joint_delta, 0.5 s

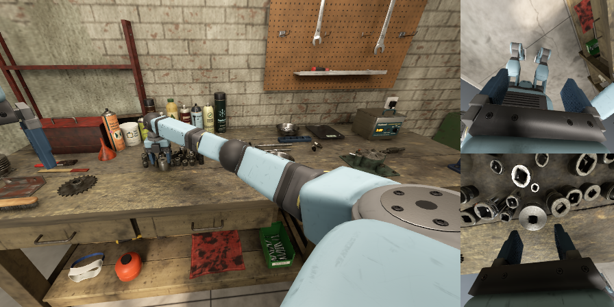R joints 73 27 -55 38 59 -95 50, 818 -437 67, 0 0 -100, -69 -72 0, 58. L joints 116 14 -84 102 -62 96 -89, 431 -31 383, 0 0 -100, 0 -100 0, 94. Torso joints 302. Camera 125 -71 499, 55 -68 -49, -78 -63 0

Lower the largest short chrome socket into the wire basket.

R500474499430490537465500
